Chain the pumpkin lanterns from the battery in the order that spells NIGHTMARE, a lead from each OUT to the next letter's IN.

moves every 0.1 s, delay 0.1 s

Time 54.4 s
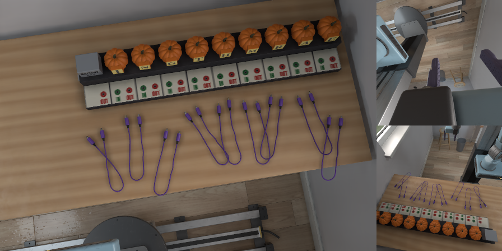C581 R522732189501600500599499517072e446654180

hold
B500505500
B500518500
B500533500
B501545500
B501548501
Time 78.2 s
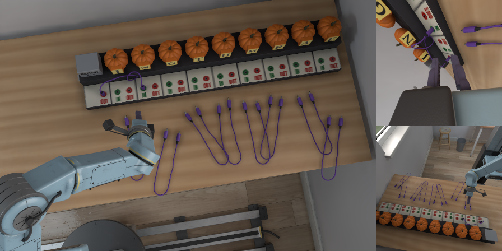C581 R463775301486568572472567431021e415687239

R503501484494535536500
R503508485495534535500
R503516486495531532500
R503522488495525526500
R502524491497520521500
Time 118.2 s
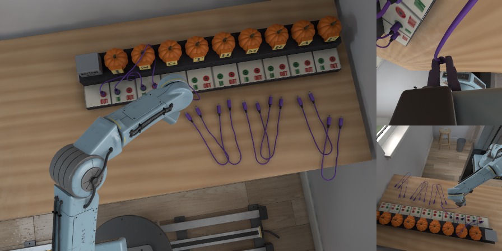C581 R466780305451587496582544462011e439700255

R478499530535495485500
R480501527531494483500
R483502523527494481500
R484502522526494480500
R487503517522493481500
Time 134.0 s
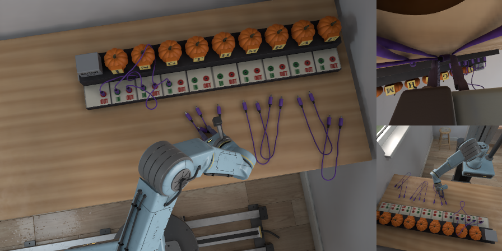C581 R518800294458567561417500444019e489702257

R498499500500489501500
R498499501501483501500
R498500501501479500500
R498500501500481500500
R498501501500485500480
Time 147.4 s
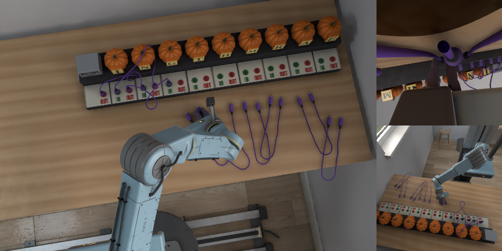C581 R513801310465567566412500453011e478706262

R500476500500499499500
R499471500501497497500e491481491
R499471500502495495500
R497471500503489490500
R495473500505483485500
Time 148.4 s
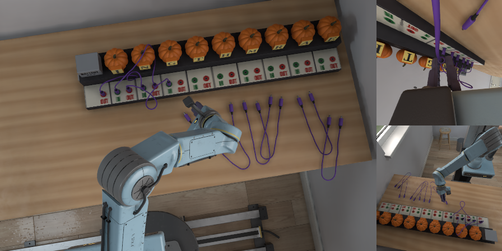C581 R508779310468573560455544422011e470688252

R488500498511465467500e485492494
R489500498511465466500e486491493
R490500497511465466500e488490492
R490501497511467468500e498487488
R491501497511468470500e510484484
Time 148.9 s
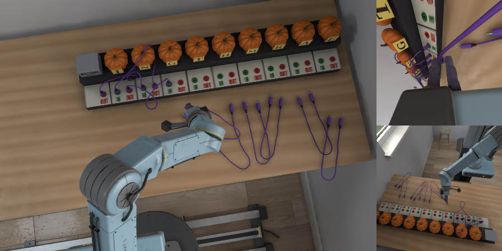C581 R502779309478579558543561433011e463683248

R494501497510470471500e508487486
R495501498509472473500
R495502502509472473500
R496503509509473474500
R496506517508476476500
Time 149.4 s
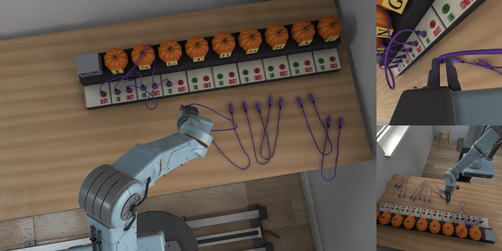C581 R499779308487577562594530482011e464678243

R496507525506481481500
R496506530504487487500
R496507532503492493500
R495507532502497497500
R496506529
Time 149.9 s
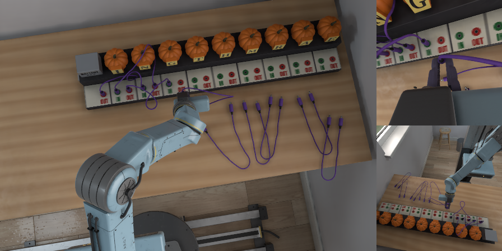C581 R496783321490575566599500515011e461685250

R496505525500500500500
R498504517
R499502509
R499500503
hold
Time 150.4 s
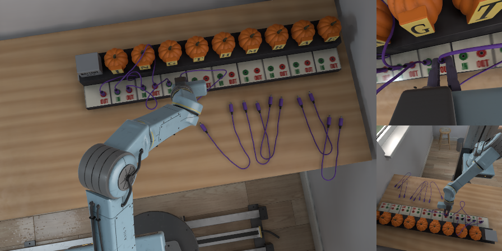C581 R495785333490574566599500516011e460691255

hold
hold
hold
hold
R501501500
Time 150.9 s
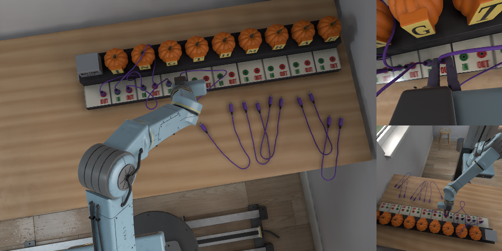C581 R495785333490574566599500515011e459692255

R501502501
R501505501
R500508500
R500510500
R500511500
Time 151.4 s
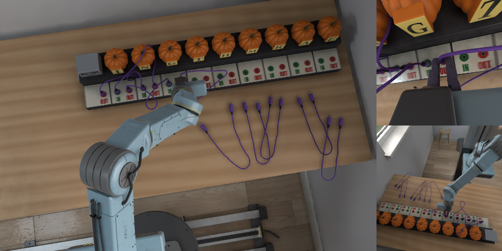C581 R495788333490574566599500515011e460693256

R500511500
R500511500
R501511501
R501512501
R501511501
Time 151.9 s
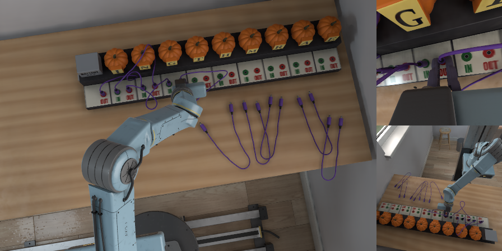C581 R495792333490574567599500516011e460696259

R501508501
R501506501
R501503501
hold
hold
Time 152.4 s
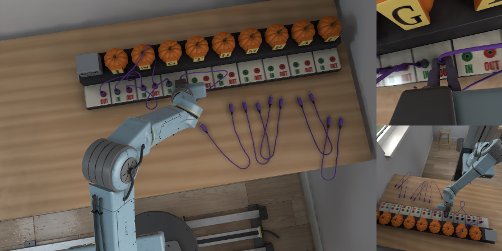C581 R495793333490574567599500516011e460697259

hold
hold
hold
hold
hold
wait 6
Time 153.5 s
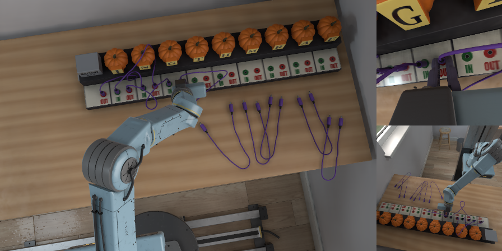C581 R495793333490574567599500516011e460697259

hold
hold
hold
hold
hold
hold
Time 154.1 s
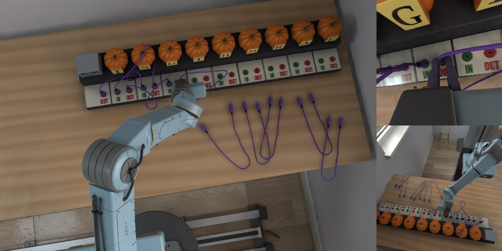C581 R495793333490574567599500516011e460697259

hold
hold
hold
hold
hold
hold
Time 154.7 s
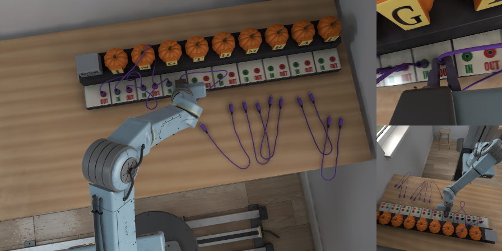C581 R495793333490574567599500516011e460697259

hold
hold
hold
hold
hold
hold
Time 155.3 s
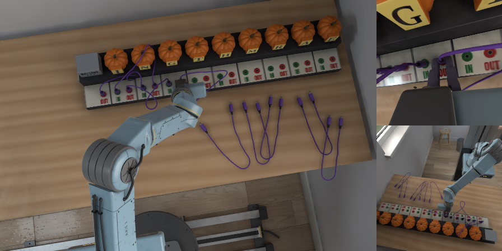C581 R495793333490574567599500516011e460697259

hold
hold
hold
hold
hold
hold
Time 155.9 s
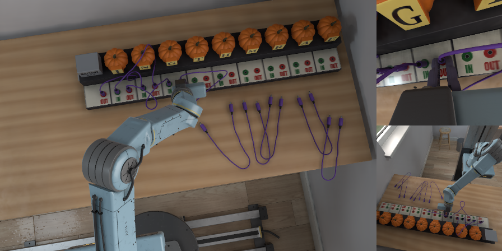C581 R495793333490574567599500516011e460697259

hold
hold
hold
hold
hold
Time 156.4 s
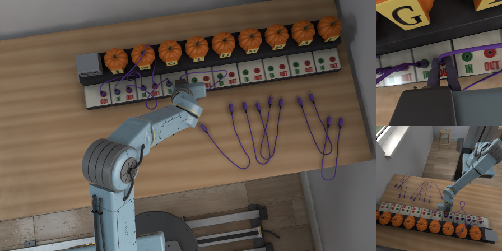C581 R495793333490574567599500516011e460697259

hold
hold
hold
hold
hold
hold
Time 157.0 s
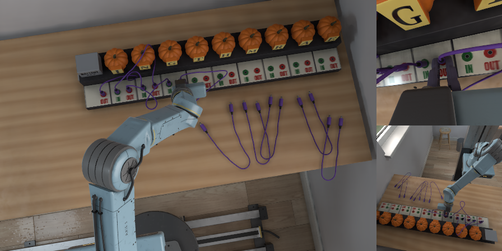C581 R495793333490574567599500516011e460697259

hold
hold
hold
hold
hold
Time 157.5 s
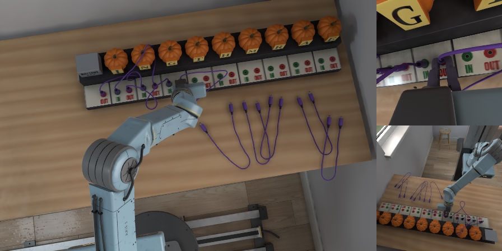C581 R495793333490574567599500516011e460697259

hold
hold
hold
hold
hold
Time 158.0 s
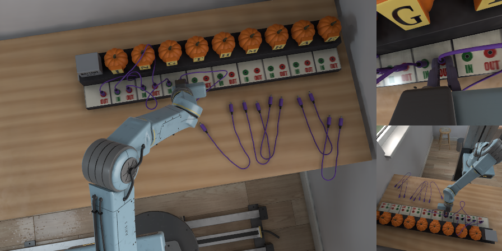C581 R495793333490574567599500516011e460697259

hold
hold
hold
hold
hold
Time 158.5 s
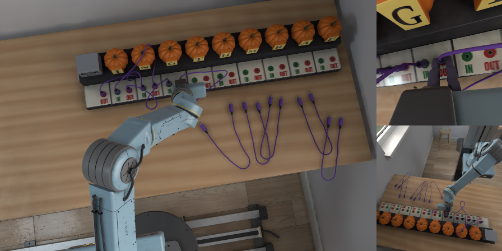C581 R495793333490574567599500516011e460697259

hold
hold
hold
hold
hold
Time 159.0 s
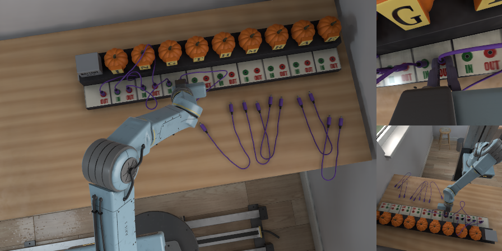C581 R495793333490574567599500516011e460697259

hold
hold
hold
hold
hold
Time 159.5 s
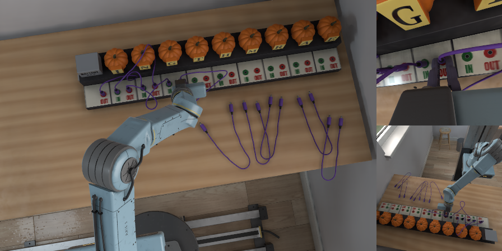C581 R495793333490574567599500516011e460697259

hold
hold
hold
hold
hold
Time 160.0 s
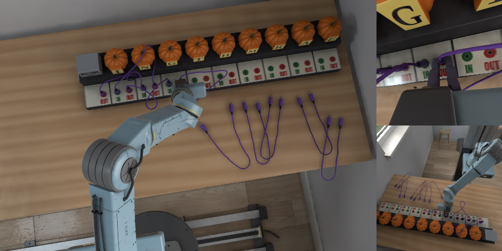C581 R495793333490574567599500516011e460697259

hold
hold
hold
hold
hold
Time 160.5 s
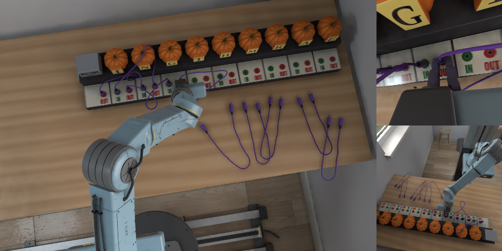C581 R495793333490574567599500516011e460697259

hold
hold
hold
hold
hold
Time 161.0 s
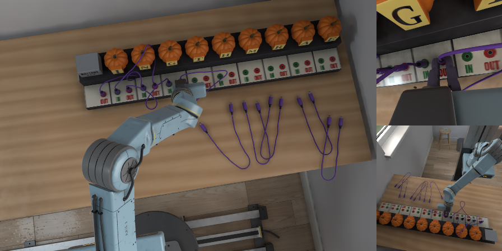C581 R495793333490574567599500516011e460697259

hold
hold
hold
hold
hold
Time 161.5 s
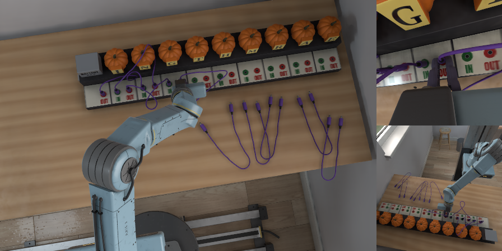C581 R495793333490574567599500516011e460697259

hold
hold
hold
hold
hold
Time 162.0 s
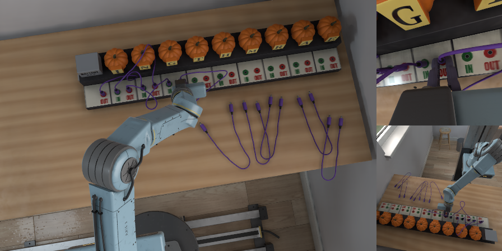C581 R495793333490574567599500516011e460697259

hold
hold
hold
hold
hold
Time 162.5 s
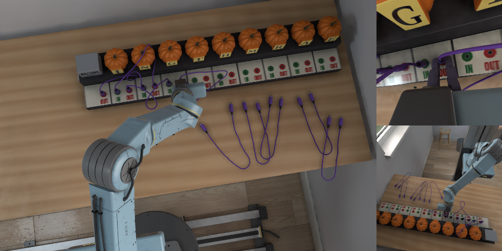C581 R495793333490574567599500516011e460697259

hold
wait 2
R501501500500500500515
R500500500500500500510
R500500499
R499500499
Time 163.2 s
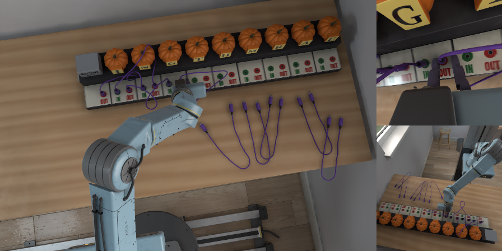C581 R495793333489574567599500516021e460696259

R499497498
R499494496
R501488490
R502482486500500501500
R503477484496504506500
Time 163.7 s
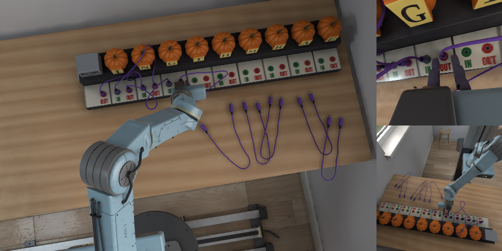C581 R495789330490574567599500516021e460694257

R503478484491507512500
R502482486487509516500e504489491
R503486488484510519500e503496497
R502488488482510520500e506500500
R504489489479510520504e509506504
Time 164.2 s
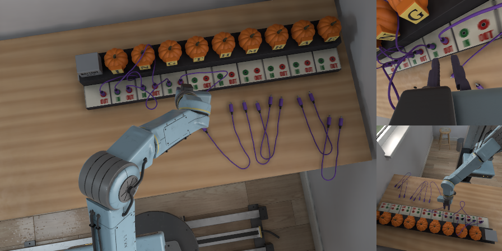C581 R496779322478582553596527498021e462685251

R505492491473511521500e512515511
R506495492468512521507e516523517
R506499493466512517500e517529521
R506502494463511512500e518536523
R505507496463512507504e518541524
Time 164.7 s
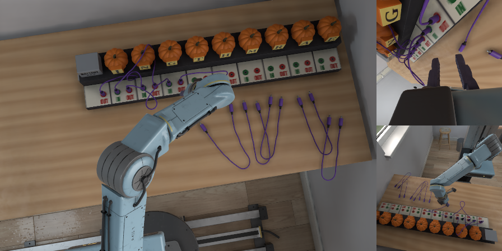C581 R498776317456589514578546457029e468694256

R505512496462514503500
R505516496463514500504
R504519498469512499500
R503520499476510498500
R501516500486506498503
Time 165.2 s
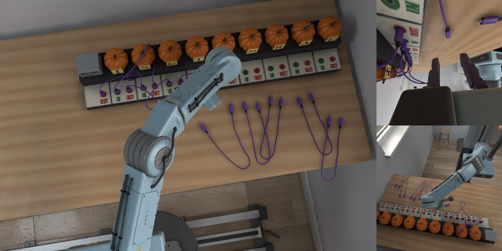C581 R501783315451582470561508421037e478716267

R499510500494503499500
R499504500
R500502500
hold
hold
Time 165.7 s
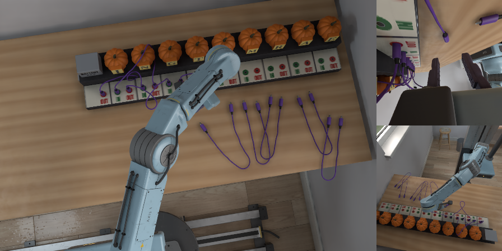C581 R501786315451580465558500419040e480724269

R497503496500498501492
R494507491499497502484
R490512487499496502500
R489517485499495502495
R491521488499495501500
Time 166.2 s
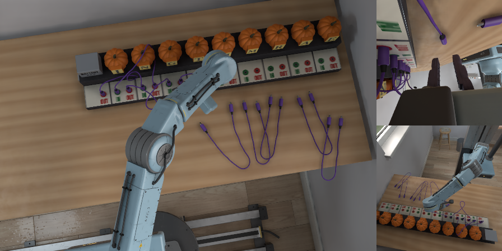C581 R498790311451578462562501421022e478722269

R495523492499497501500e492511505
R497519497
R499514499
R500508500
R500505500
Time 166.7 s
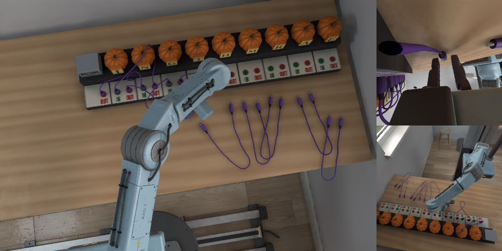C581 R496800308451577459565501424022e474726271

R500504500
R500504500
hold
hold
R500501500500500500490
R500501500500500500490
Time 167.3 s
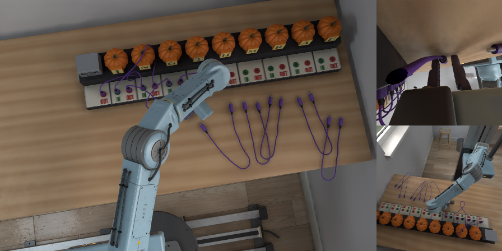C581 R496801308451577459565501424022e475728271

R500501500500500500490
R500501500500500500487
hold
hold
hold
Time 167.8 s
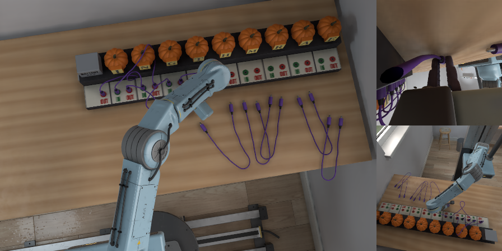C581 R496801308451577459565501424011e475728271

hold
R500498500
R500494500
R500484500
R500476500501499499500
R501472501506496498500
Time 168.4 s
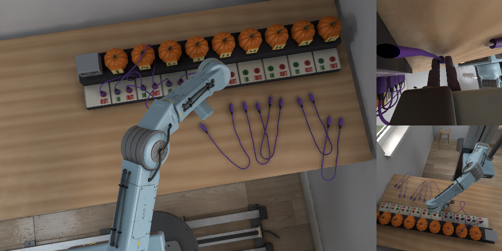C581 R496798308451577459565501424011e475725271

R504470504513493495500
R513471511523488491500
R522473520532483488500e480464486
R529481527537481487500e480474489
R533489531539481486500e488479490
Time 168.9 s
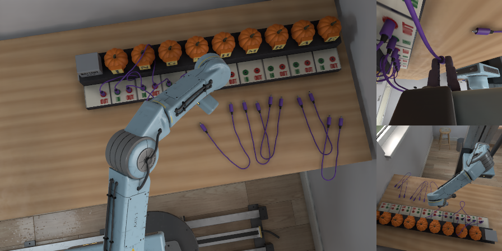C581 R501783313467592480578515440011e468708265

R536495533540481485500e501481489
R536498533540481485500e513483489
R532500531536483487500
R527500526531486488500
R522501521528487490500
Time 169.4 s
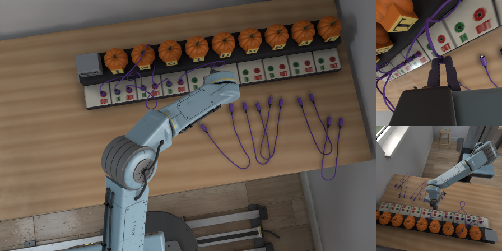C581 R519780330487591540597520486011e471699260

R518502517526488491500
R514505512523489492500e529501493
R508507508520490493500e528504494
R504510504514494495500e523505496
R502511501507497498500
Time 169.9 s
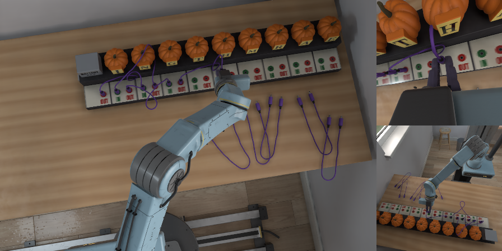C581 R528781338488567573599503513011e487698256

R500510500
R500507500
hold
hold
hold
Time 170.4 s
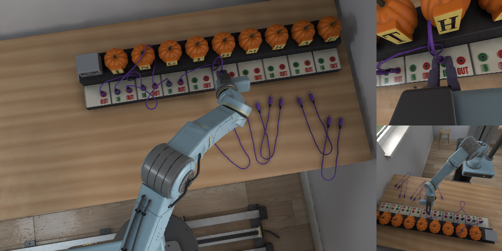C581 R528785338487563577599500516011e490700256

R500501500
R500503499
R501506499
R501508499
R500510500
R500511500
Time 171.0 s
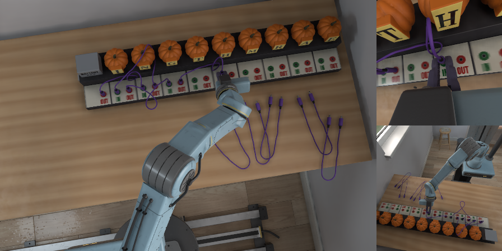C581 R528788338487563576599500516011e491702256

R500511500
R500510500
R500511499
R500512499
R500512499
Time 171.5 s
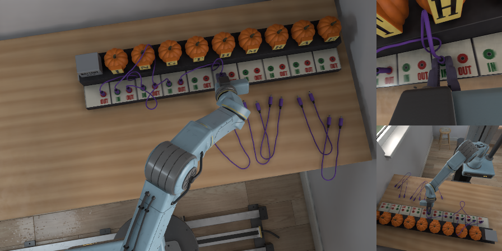C581 R528792338487562577599500516011e492705258

hold
R500506499
R500504499
R500503499
hold
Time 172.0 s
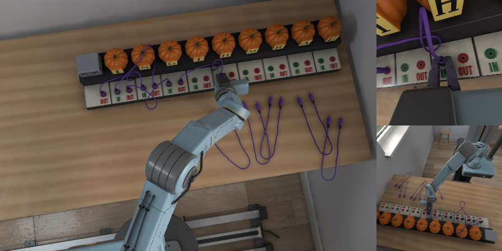C581 R528793338487562577599500516011e492705258

hold
R500502499500500500514
R500501500500500500511
R499500500
R499499499
R499497497
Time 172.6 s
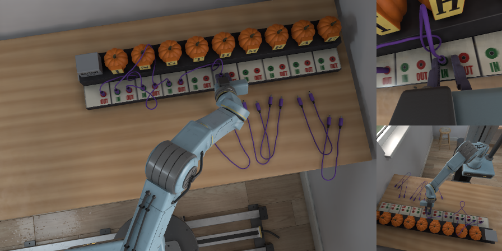C581 R528793338487562577599500516022e492705258

R499495495
R501489490
R502484484500501501500
R503481481500502502500
R503481480499504505500
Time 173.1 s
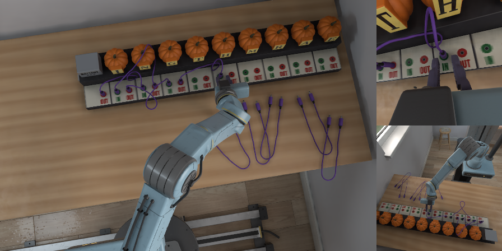C581 R528789334487562577599501516022e492700255

R503482480498509511500
R503483480498515518500
R503488484497521525500
R503493488495525530500
R504496488494530535500
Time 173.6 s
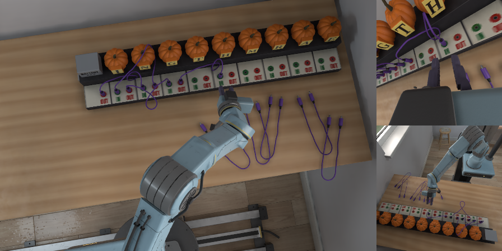C581 R530780323489561578596527493022e492690247

R505496487495533539500
R506497487495533539500
R507497488494532538500
R507497487494533539500
R508498487495532538500
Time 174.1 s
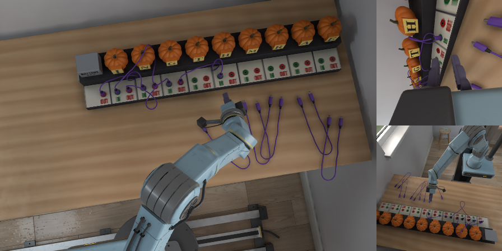C581 R533778316492562578538574445022e492686244

R509498487495531537500
R509498487495531537500
R509498487495531537500
R510500487495530536500
R511503486495530536500
